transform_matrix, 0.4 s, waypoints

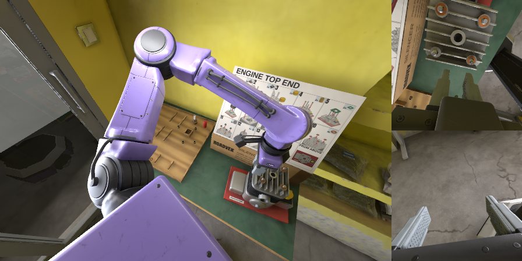R -100 -287 486, -82 0 -57, 0 100 0, 94. L 397 77 1048, 1 -1 -100, -87 -49 0, 25. Base. Head 48 50. Camera 103 57 1489, 43 47 -77, 74 -68 0
right matrix: -0.570 -0.001 -0.821 -0.100 -0.002 1.000 0.000 -0.287 0.821 0.001 -0.570 0.486; gripper: 0.094
left matrix: 0.491 -0.871 0.008 0.397 -0.871 -0.491 -0.008 0.077 0.011 -0.003 -1.000 1.048; gripper: 0.025
base: 0.000 0.000 0.000
head: 0.829 0.872

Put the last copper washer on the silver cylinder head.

right matrix: -0.570 -0.001 -0.821 -0.101 -0.002 1.000 0.000 -0.287 0.821 0.002 -0.570 0.486
left matrix: 0.453 -0.892 0.001 0.350 -0.892 -0.453 -0.005 0.253 0.005 0.001 -1.000 1.006
